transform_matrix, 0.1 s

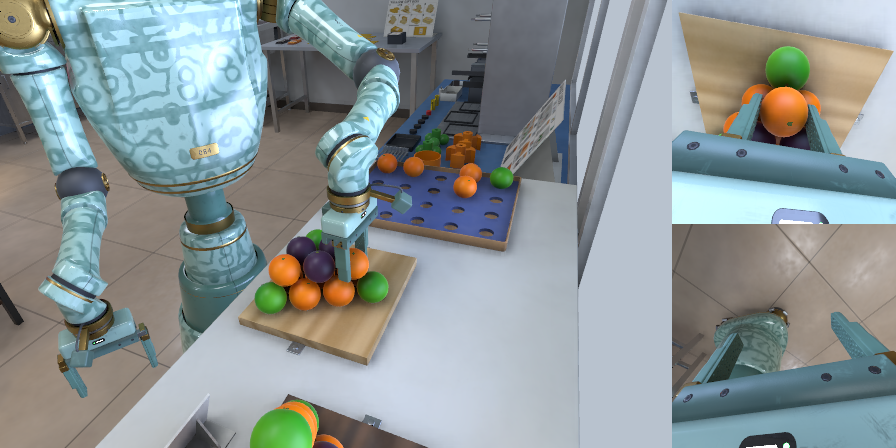R 360 -283 767, 0 0 -100, 0 -100 0, 110. L 508 137 930, 0 1 -100, 51 -86 -1, 53. Base. Camera 1024 -159 1385, -75 39 -53, 49 87 -6
right matrix: 1.000 0.000 -0.001 0.360 0.000 -1.000 0.000 -0.283 -0.001 0.000 -1.000 0.767; gripper: 0.110
left matrix: 0.859 0.512 -0.003 0.508 0.512 -0.859 0.007 0.137 0.001 -0.008 -1.000 0.930; gripper: 0.053
base: 0.000 0.000 0.000

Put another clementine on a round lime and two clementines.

left matrix: 0.859 0.511 -0.003 0.508 0.511 -0.859 0.006 0.137 0.001 -0.007 -1.000 0.930; gripper: 0.068
base: 0.000 0.000 -0.001
